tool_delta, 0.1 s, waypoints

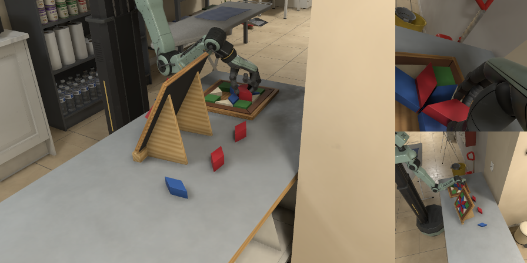R 153 686 1555, -1 100 0, 97 1 26, 36, tips 19 27 148, 30 82 150, 9 82 150, -14 52 67. Base. Camera 755, -3 49 87, 100 5 0

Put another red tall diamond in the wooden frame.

R500499506499500501486t500510498i499495499m500495499r500499501 B500500500
